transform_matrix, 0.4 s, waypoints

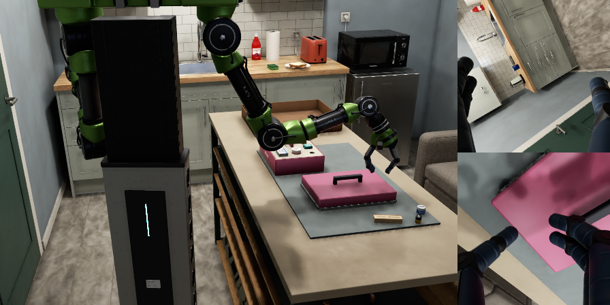R 141 -779 124, 0 1 -100, 31 95 1, 35, tips 0 -27 145, 12 25 146, -12 25 147. L 500 350 307, 89 -10 -45, -36 45 -82, 126, tips 0 75 145, 12 -74 147, -12 -74 147. Base. Camera -1432 -330 827, 92 5 -38, 5 -100 -2
right matrix: -0.951 0.308 0.004 0.141 0.308 0.951 0.011 -0.779 -0.001 0.012 -1.000 0.124; gripper: 0.035; thumb: 0.000 -0.027 0.145; index: 0.012 0.025 0.146; middle: -0.012 0.025 0.147
left matrix: -0.284 -0.364 0.887 0.500 -0.887 0.450 -0.099 0.350 -0.364 -0.815 -0.451 0.307; gripper: 0.126; thumb: 0.000 0.075 0.145; index: 0.012 -0.074 0.147; middle: -0.012 -0.074 0.147
base: 0.000 0.000 0.000

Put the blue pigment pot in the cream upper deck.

right matrix: -0.955 0.298 0.002 0.056 0.298 0.955 0.002 -0.872 -0.002 0.003 -1.000 0.101; thumb: 0.000 -0.027 0.146; middle: -0.012 0.026 0.147
left matrix: -0.279 -0.372 0.885 0.500 -0.891 0.445 -0.094 0.350 -0.358 -0.815 -0.455 0.307
